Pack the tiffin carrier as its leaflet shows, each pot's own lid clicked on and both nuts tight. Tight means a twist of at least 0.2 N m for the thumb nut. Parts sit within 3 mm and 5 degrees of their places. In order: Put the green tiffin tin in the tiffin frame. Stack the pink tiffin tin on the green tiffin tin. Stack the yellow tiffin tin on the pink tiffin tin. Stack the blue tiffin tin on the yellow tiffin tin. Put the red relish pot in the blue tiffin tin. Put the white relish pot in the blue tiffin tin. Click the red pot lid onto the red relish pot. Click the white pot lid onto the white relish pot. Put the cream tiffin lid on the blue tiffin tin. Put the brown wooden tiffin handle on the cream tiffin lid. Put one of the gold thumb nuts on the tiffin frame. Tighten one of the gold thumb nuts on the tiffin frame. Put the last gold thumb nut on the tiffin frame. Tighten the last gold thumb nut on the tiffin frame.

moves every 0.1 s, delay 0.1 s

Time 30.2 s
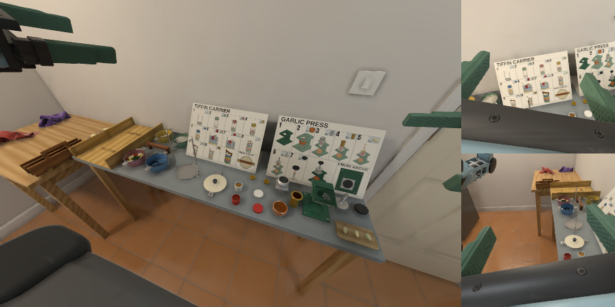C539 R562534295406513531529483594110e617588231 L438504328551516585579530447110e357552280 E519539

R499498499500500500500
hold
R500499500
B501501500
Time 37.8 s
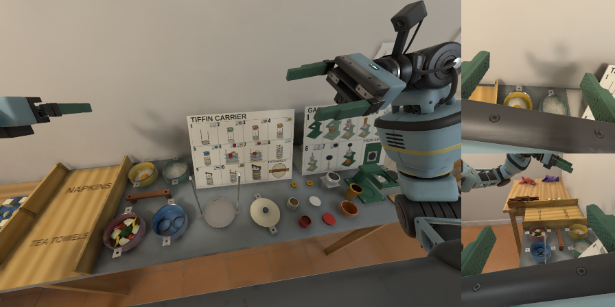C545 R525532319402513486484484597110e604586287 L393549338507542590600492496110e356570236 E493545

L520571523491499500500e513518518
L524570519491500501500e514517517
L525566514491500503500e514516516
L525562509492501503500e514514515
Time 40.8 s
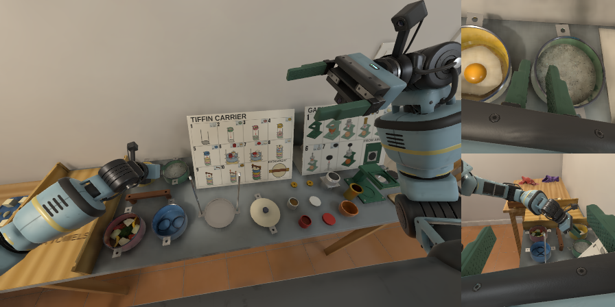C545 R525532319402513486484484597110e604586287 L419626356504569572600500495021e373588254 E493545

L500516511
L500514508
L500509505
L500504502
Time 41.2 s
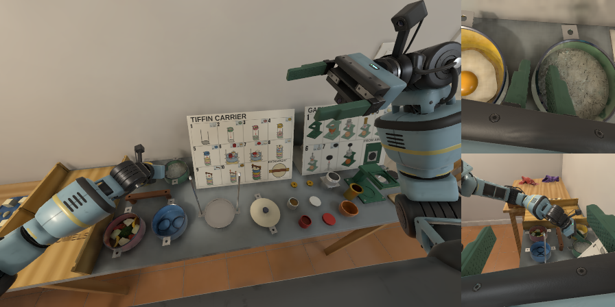C545 R525532319402513486484484597110e604586287 L419633361503569572600500496021e377591256 E493545

hold
hold
L500500500500500500480
hold
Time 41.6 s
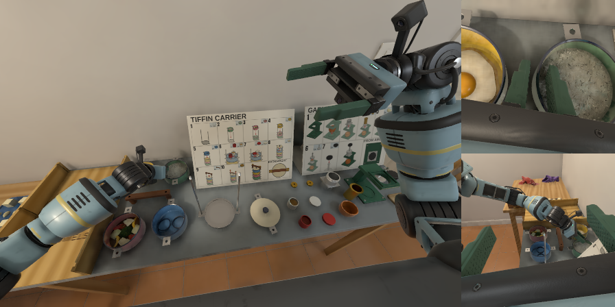C545 R525532319402513486484484597110e604586287 L419634362503569572600500496021e378592257 E493545

hold
hold
hold
hold
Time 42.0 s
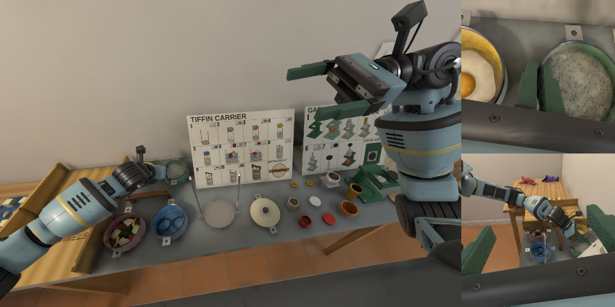C545 R525532319402513486484484597110e604586287 L419634362503569572600500496005e378592257 E493545

hold
hold
L499500501
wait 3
L500493500
L499485500
L500469501
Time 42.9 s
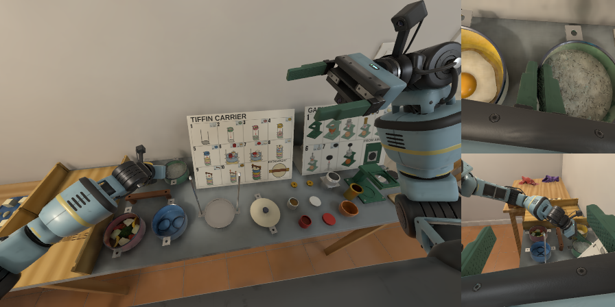C545 R525532319402513486484484597110e604586287 L419634362503570572600500496005e378591257 E493545

L501459500
L501470500
L500489500
hold
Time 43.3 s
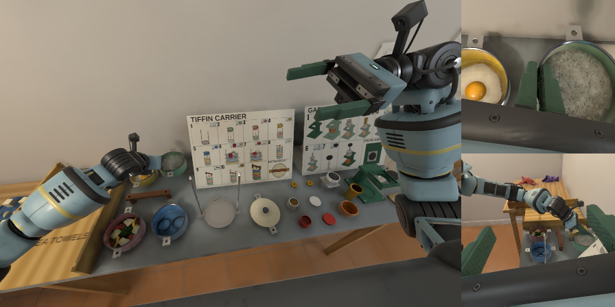C545 R525532319402513486484484597110e604586287 L419620362503569572600500495005e376587258 E493545

L500499500500500499500
hold
hold
L505482498500508499500e492487501
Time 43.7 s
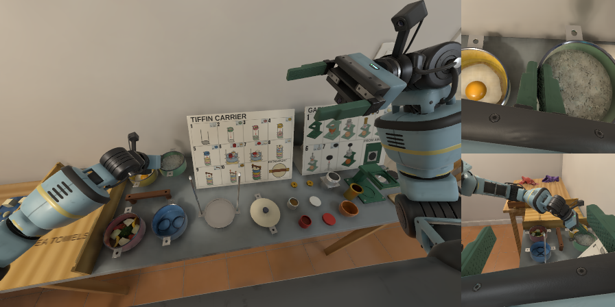C545 R525532319402513486484484597110e604586287 L419620362503570572600500495005e376587258 E493545

L510465497500516499500e487477501
L512458496501519499500
L513461495500519500500
L514463495500519500500
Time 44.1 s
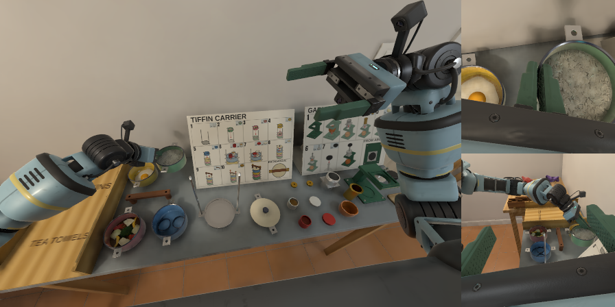C545 R525532319402513486484484597110e604586287 L423607360519570569596500473005e372580259 E493545

L516465494500519499500
L517468492500519499500
L517469492500519499500
L518471492500519499500
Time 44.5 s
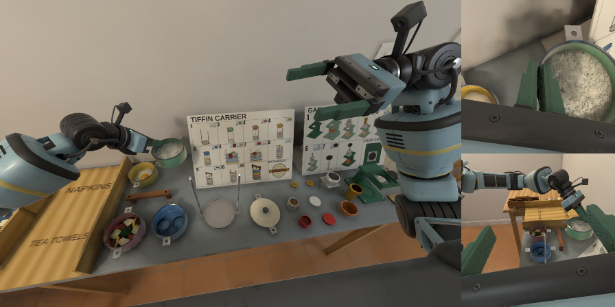C545 R525532319402513486484484597110e604586287 L429594358536570562587500450005e370572260 E493545

L520473491500519499500
L524475489500519499500
L527476487500519499500
L530477485500519500500
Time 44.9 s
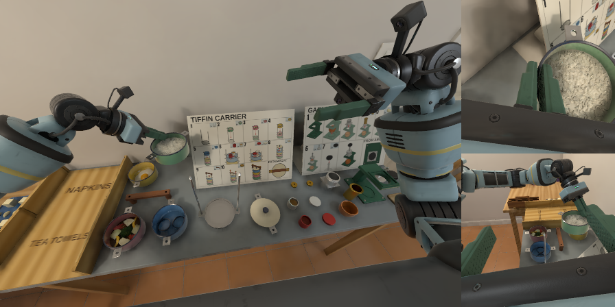C545 R525532319402513486484484597110e604586287 L440581353554569547566499425005e371568264 E493545

L532481484500519500500
L534484483500519499500
L535488483500519499500
L537491481500519499500
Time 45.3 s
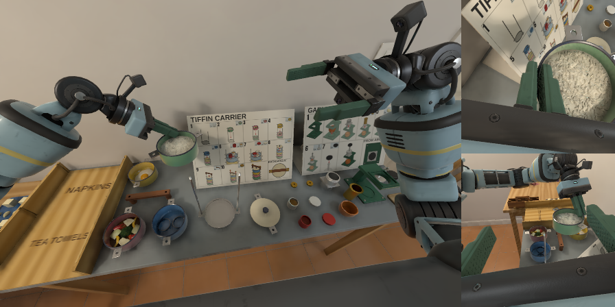C545 R525532319402513486484484597110e604586287 L454574346566569530542500409005e376566271 E493545

L538494480499519500500
L538495480499519500500
L538495481500519499500
L538495480500518499500
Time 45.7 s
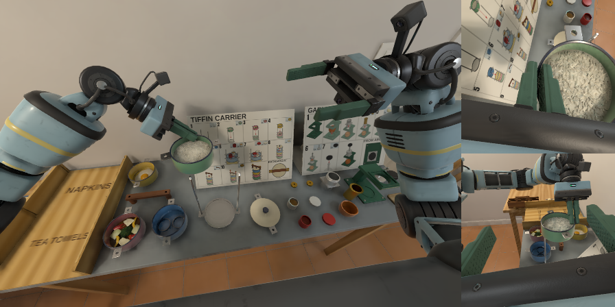C545 R525532319402513486484484597110e604586287 L469571339571569512517500401005e385566278 E493545

L536497480499518500500
L529506484499515500500
L521516489499511500500
L511526493
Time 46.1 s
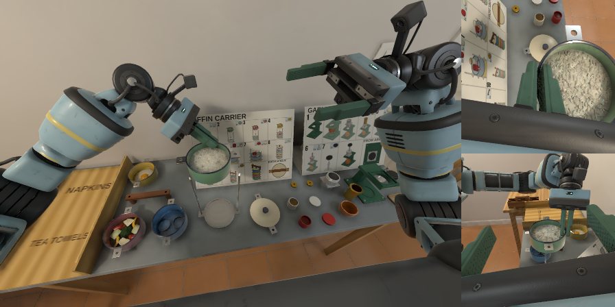C545 R525532319402513486484484597110e604586287 L485573330572569492489500401005e395566285 E493545

L504529497500502499500
L500521499
L499507500499500500500
hold
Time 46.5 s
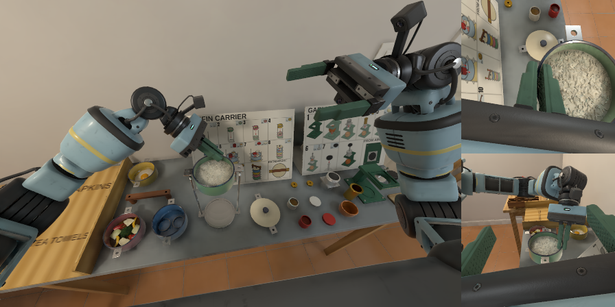C545 R525532319402513486484484597110e604586287 L487582329572569490486500401005e397572284 E493545

hold
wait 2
L501501498500500501500
L502504497
L502504498
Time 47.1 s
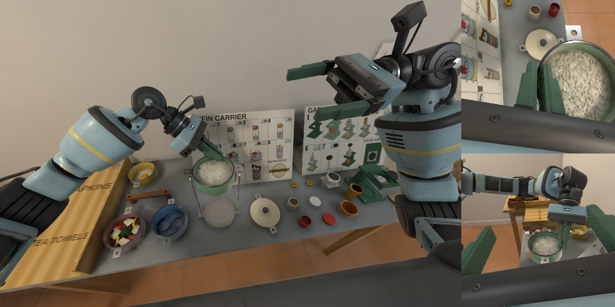C545 R525532319402513486484484597110e604586287 L487583329571570489486500401005e397572284 E493545

L500503499
L500502499
L500503500
L500504500
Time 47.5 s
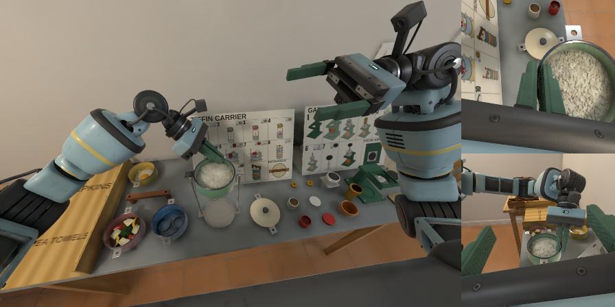C545 R525532319402513486484484597110e604586287 L487585328571570490486500401005e397573283 E493545

L500505500
L500505500
L500505500
hold
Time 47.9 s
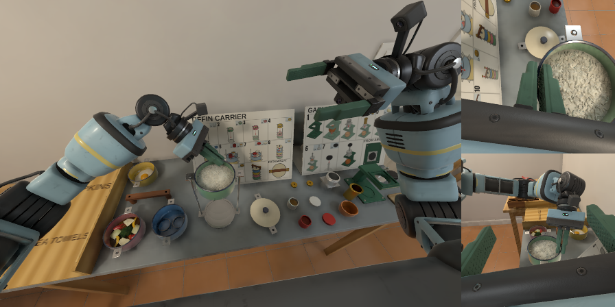C545 R525532319402513486484484597110e604586287 L487587328571570490486500401005e397574283 E493545

L499501499
hold
L500500500
hold
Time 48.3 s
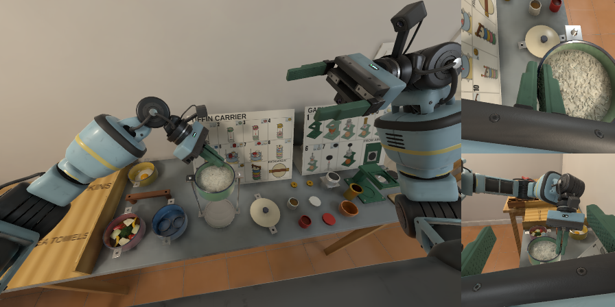C545 R525532319402513486484484597110e604586287 L487588328571570490486500401005e397574283 E493545

L500505500
L500512499
L500526499
L500537500
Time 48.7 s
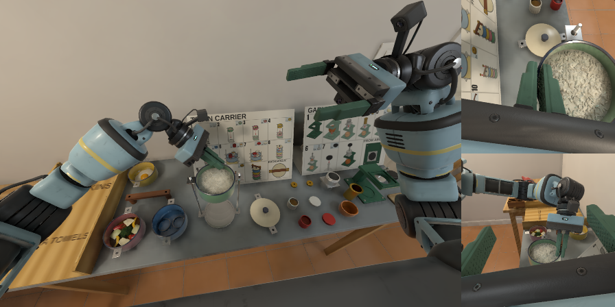C545 R525532319402513486484484597110e604586287 L487592328571570490486500401005e397576282 E493545

L500544500
L500544499
L500545499
L500545499
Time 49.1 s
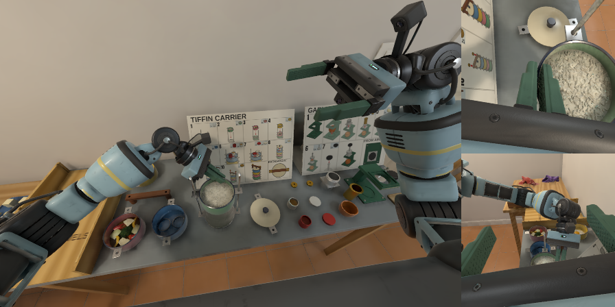C545 R525532319402513486484484597110e604586287 L487611328571570490486500401005e397584278 E493545

L500544499
L500540499
L499525499
L499508499
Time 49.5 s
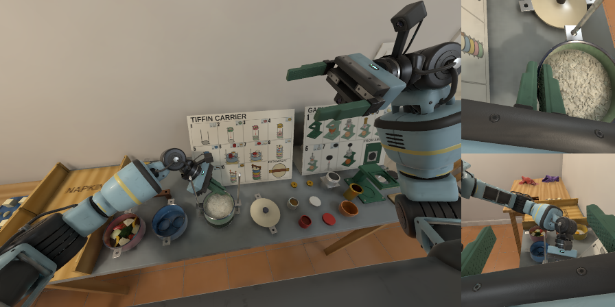C545 R525532319402513486484484597110e604586287 L487630328571570490486500401005e400592274 E493545

hold
L500499499
L500500499
L500503500
L500507501500500500500
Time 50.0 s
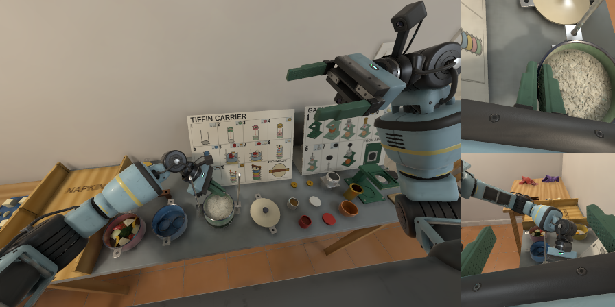C545 R525532319402513486484484597110e604586287 L487631328571570490486500401005e400593274 E493545

L500508501
L500506501
hold
hold
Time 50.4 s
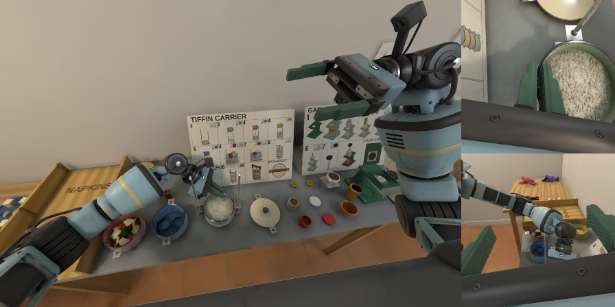C545 R525532319402513486484484597110e604586287 L487634329571570490486500401005e401594274 E493545

L500500500500500500512
hold
hold
hold
L499499500
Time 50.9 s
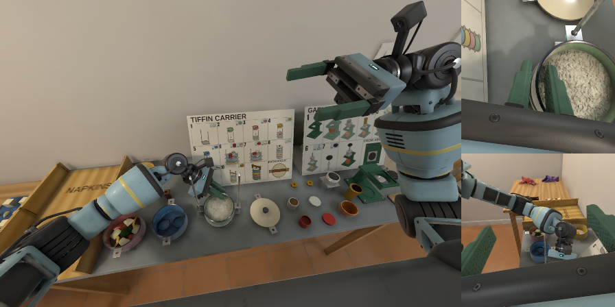C545 R525532319402513486484484597110e604586287 L487634329571570490486500401017e401594274 E493545

L494492501
L487484502
L479478506500497500500
L475477510500494501500
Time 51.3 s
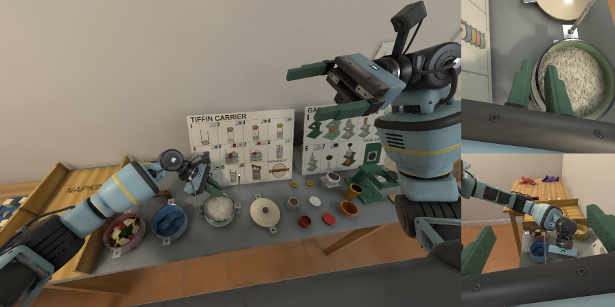C545 R525532319402513486484484597110e604586287 L485630329571570490486500401017e399592274 E493545

L479483513500488501500
L485492514500484500500e483494493
L486497514500482500500
L484497512500481501500
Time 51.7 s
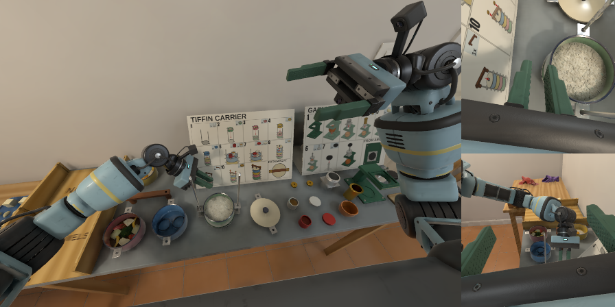C545 R525532319402513486484484597110e604586287 L475623335571571504506500400017e391589271 E493545

L480498505500481501500
L477498498500481501500
L480497495500481500500
L486498496499481500500
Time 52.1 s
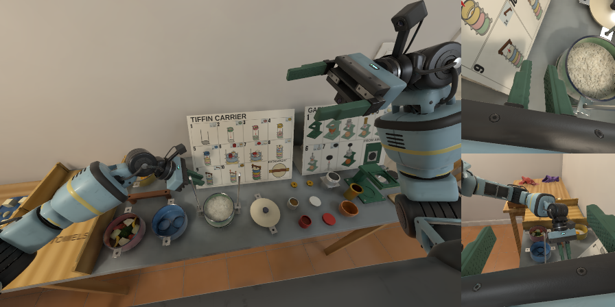C545 R525532319402513486484484597110e604586287 L466622336565572524534500406017e382587265 E493545

L489499496499481500500
L489499496499481500500
L488499496499481500500
L489498496499482500500
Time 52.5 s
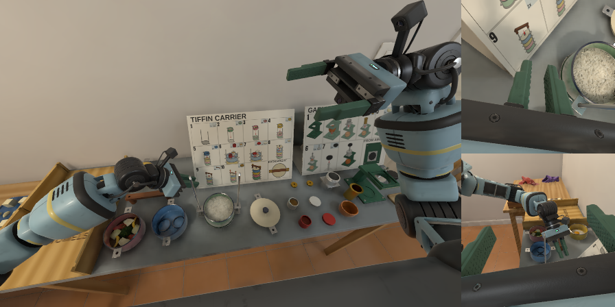C545 R525532319402513486484484597110e604586287 L461621334556572541559499420017e376588258 E493545

L488498494499481500500
L488498493499481500500
L487499493499481500500
L486499493499481501500
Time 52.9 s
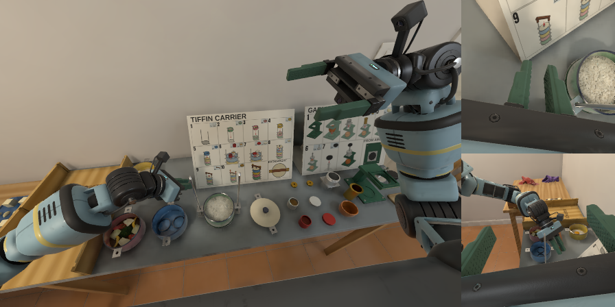C545 R525532319402513486484484597110e604586287 L456620332543572554579498439017e374590253 E493545

L486499491499481501500
L486498491499481500500
L485498490499481500500
L485498489499481500503e501505495
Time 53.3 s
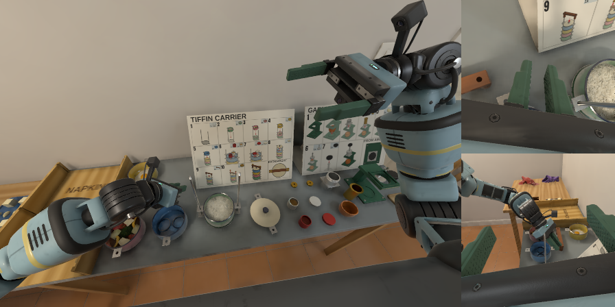C545 R525532319402513486484484597110e604586287 L449620328526573563593498464017e374593249 E493545

L485499488499481500500
L485499487499481501500
L484498487499481501500
L484498487499481500500
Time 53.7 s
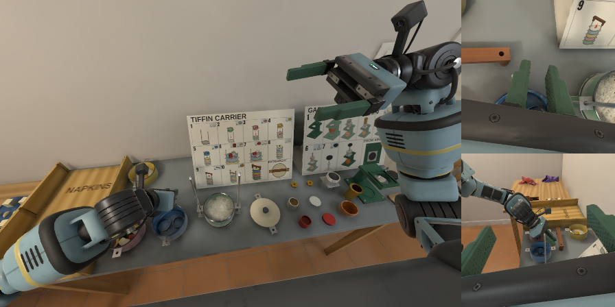C545 R525532319402513486484484597110e604586287 L443619322507574567600498492020e375596247 E493545

L484498487499481500500
L484499487499481501500e503501503
L485499487499482501500e498491509
L484498486499481501500e496487512
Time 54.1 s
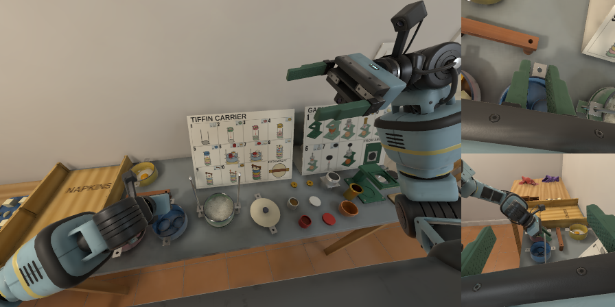C545 R525532319402513486484484597110e604586287 L436618317488575565598498521020e377599246 E493545

L484498485499481500500e498491511
L484498486499481500500e501494509
L485498486498481500500e502496508
L486498486498482500500e500489511
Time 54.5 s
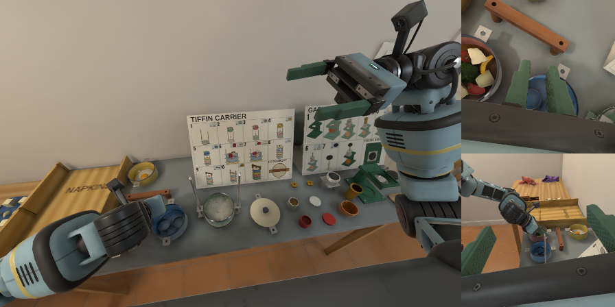C545 R525532319402513486484484597110e604586287 L429617310470576558588498548020e376594251 E493545

L489500488499485501500e493470521
L490501491499486501500e490457527
L488504493499487500500e492459522
L485512495499489500500e493472510
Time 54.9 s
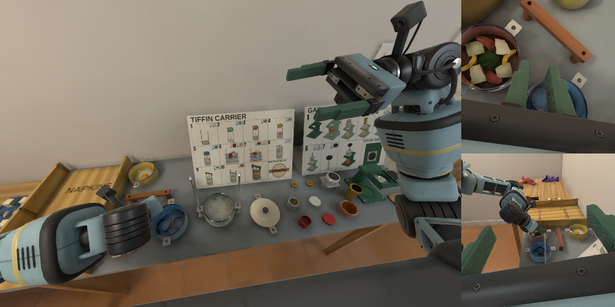C545 R525532319402513486484484597110e604586287 L424617306458576550576499565020e374583259 E493545

L484518498499492500500e494483502
L490512499499496500500e496492500
L497504500
hold
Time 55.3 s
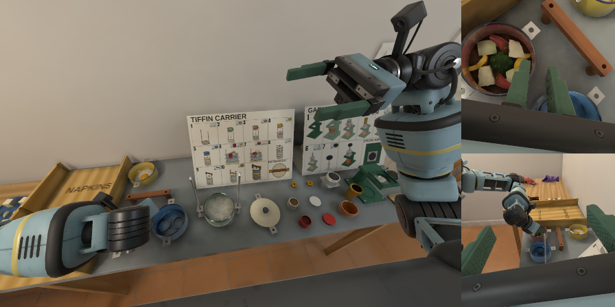C545 R525532319402513486484484597110e604586287 L419622304452576544568500574020e371575261 E493545

hold
hold
L500502500
L497511502500499500500e499498500
L494520504e499495501
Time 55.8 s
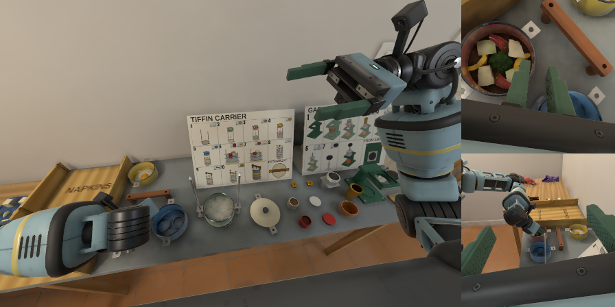C545 R525532319402513486484484597110e604586287 L418623305453576544568500574020e371575261 E493545

L493522506e499494502
L493520505e500495502
L494517504e500497501
L495513504
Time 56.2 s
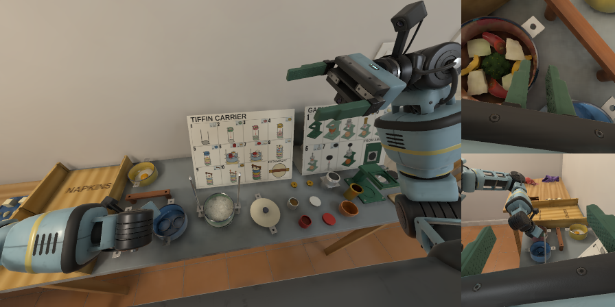C545 R525532319402513486484484597110e604586287 L415632307452576543567500574020e371573262 E493545

L497507502
hold
hold
L501500500500500500480
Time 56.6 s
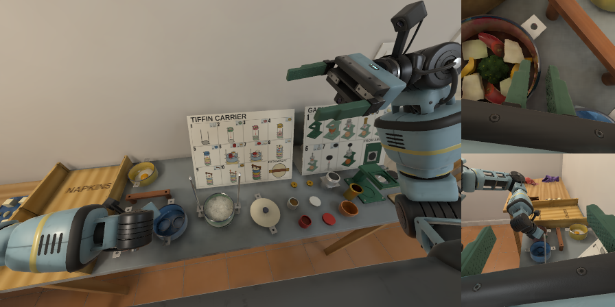C545 R525532319402513486484484597110e604586287 L414635308452576543567500574020e370573261 E493545

hold
L500500500
hold
hold
hold
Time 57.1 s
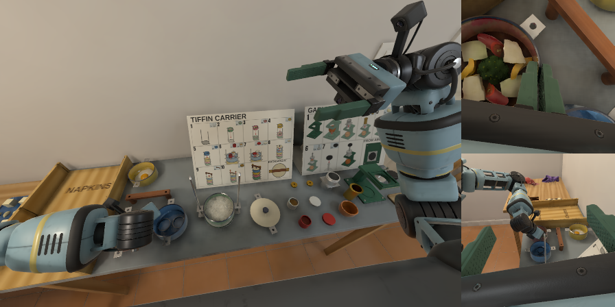C545 R525532319402513486484484597110e604586287 L414635308452576543567500574005e370573261 E493545

L500494500
L500486500
L500470501e497481505
L500460500e496472507
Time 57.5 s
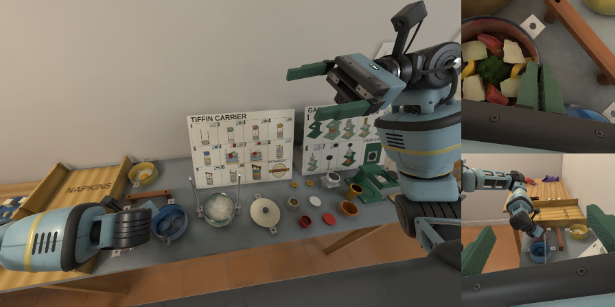C545 R525532319402513486484484597110e604586287 L415631308453577543567500574004e370572261 E493545

L500470500e498479505
hold
L499499500
hold
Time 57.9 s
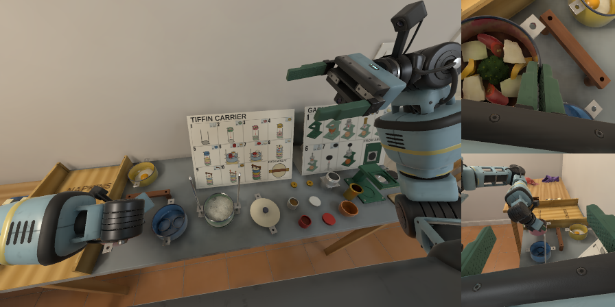C545 R525532319402513486484484597110e604586287 L415621308452577543567500574004e369564263 E493545

L502497501500501501500
L510486505500507501500
L518474509500514500500
L522469511499518500500
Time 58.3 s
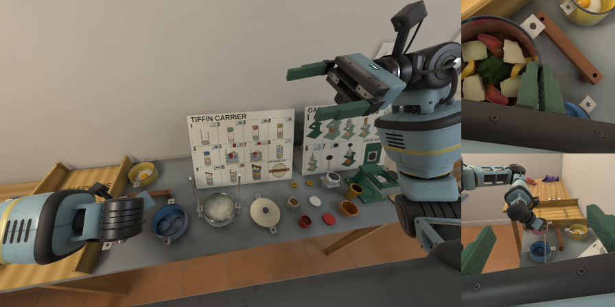C545 R525532319402513486484484597110e604586287 L416619309454576546570500571004e369563263 E493545

L522470511499519501500
L523469512500519500500e501480505
L523469512500518500500e501479505
L523469511500518500500e501481503
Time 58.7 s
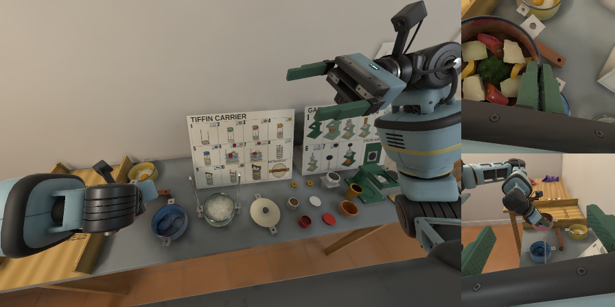C545 R525532319402513486484484597110e604586287 L426606313468577556587500549004e369556265 E493545

L523471509500518500500e500483502
L522472509500518500500e500484501
L523474508500519501500e499485501
L523475507500518500500e501486501
